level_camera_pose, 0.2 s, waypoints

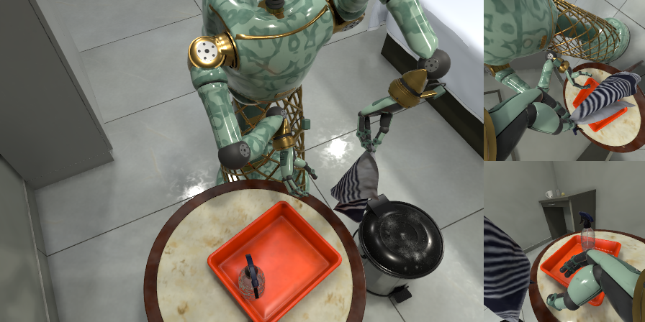R 144 945 548, 73 60 -33, -51 16 -84, 42, tips 12 12 105, 18 67 106, 4 67 106. L 247 710 504, -11 74 -67, 80 -34 -50, 0, tips 14 -35 105, 17 -43 106, 4 -38 106. Camera 1607, -3 83 55, 100 4 0
R536736387573560467449516416042t500500500i500500500m500500500 L562678376489574433580466450000t500500500i500500500m500500500

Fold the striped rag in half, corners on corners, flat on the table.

Lt500487495i500510496m500504498
